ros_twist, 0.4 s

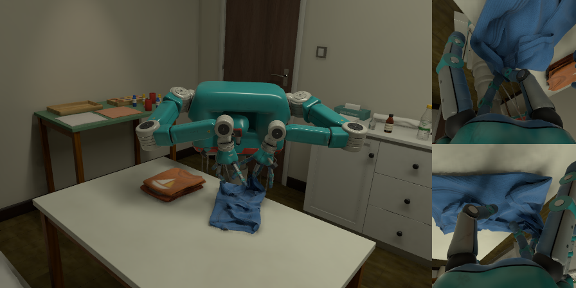R 387 -46 95, -5 12 -99, -61 79 13, 30, tips 0 -22 123, 96 0 109, 0 22 123, -97 0 108. L 307 61 73, -6 -33 -94, 89 -44 9, 0, tips 0 4 123, 76 0 121, 0 -8 121, -85 0 118. Base. Camera 1594 -90 655, -94 -1 -33, -2 100 3

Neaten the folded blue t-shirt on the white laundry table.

right_twist: {linear: {x: -0.043, y: -0.007, z: -0.040}, angular: {x: 0.15, y: 0.10, z: -0.35}}
right_gripper: {position: 0.030}
right_thumb: {thumb_x: 0.000, thumb_y: 0.000, thumb_z: 0.000}
right_index: {index_x: 0.000, index_y: 0.000, index_z: 0.000}
right_middle: {middle_x: 0.000, middle_y: 0.000, middle_z: 0.000}
right_ring: {ring_x: 0.000, ring_y: 0.000, ring_z: 0.000}
left_twist: {linear: {x: 0.000, y: 0.000, z: 0.000}, angular: {x: 0.00, y: 0.00, z: 0.00}}
left_gripper: {position: 0.000}
left_thumb: {thumb_x: 0.000, thumb_y: 0.000, thumb_z: 0.000}
left_index: {index_x: 0.000, index_y: 0.000, index_z: 0.000}
left_middle: {middle_x: 0.000, middle_y: 0.000, middle_z: 0.000}
left_ring: {ring_x: 0.000, ring_y: 0.000, ring_z: 0.000}
cmd_vel: {linear: {x: 0.000, y: 0.000}, angular: {z: 0.000}}
